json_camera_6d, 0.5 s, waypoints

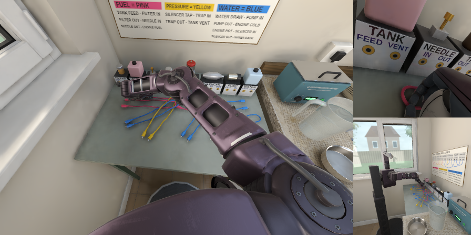R -176 -114 717, -19 41 89, 61 -66 43, 0, tips 15 33 90, 16 45 91, 5 37 56, -8 34 51, -18 33 46. Base. Head -18 56. Camera 529, 0 -56 -83
{"arm": {"position": [-0.176, -0.114, 0.717], "rotation": [-0.765, -0.632, 0.124, 0.614, -0.659, 0.435], "gripper": 0.000, "thumb": [0.015, 0.033, 0.090], "index": [0.016, 0.045, 0.091], "middle": [0.005, 0.037, 0.056], "ring": [-0.008, 0.034, 0.051], "little": [-0.018, 0.033, 0.046]}, "base": [0.000, 0.000, 0.000], "head": [-0.311, 0.981]}

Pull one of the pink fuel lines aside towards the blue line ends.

{"arm": {"position": [-0.177, -0.127, 0.697], "rotation": [-0.765, -0.631, 0.126, 0.614, -0.656, 0.439], "gripper": 0.000, "thumb": [0.018, 0.053, 0.076], "index": [0.021, 0.026, 0.077], "middle": [0.005, 0.038, 0.053], "ring": [-0.008, 0.035, 0.048], "little": [-0.018, 0.034, 0.044]}, "base": [0.000, 0.000, 0.000], "head": [-0.311, 0.981]}
